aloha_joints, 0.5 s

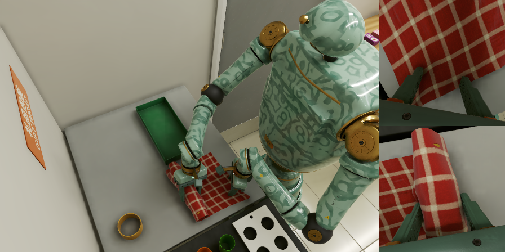R joints 52 4 -60 75 75 -94 -15, 492 59 39, 12 32 -94, 98 13 17, 59. L joints 29 24 -60 121 73 -127 87, 324 69 15, 15 -8 -99, -45 -89 0, 60. Torso joints 393. Base. Camera 661 468 1026, -22 -57 -79, -94 35 1
[0.498, 0.411, -1.055, 2.106, 1.270, -2.221, 1.515, 0.54, 0.910, 0.065, -1.049, 1.315, 1.306, -1.646, -0.255, 0.53, 0.393, 0.000, 0.000, 0.000]

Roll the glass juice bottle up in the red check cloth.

[0.497, 0.411, -1.057, 2.104, 1.267, -2.219, 1.512, 0.54, 0.836, 0.126, -1.093, 1.469, 1.089, -1.531, -0.234, 0.44, 0.393, 0.000, 0.000, 0.000]
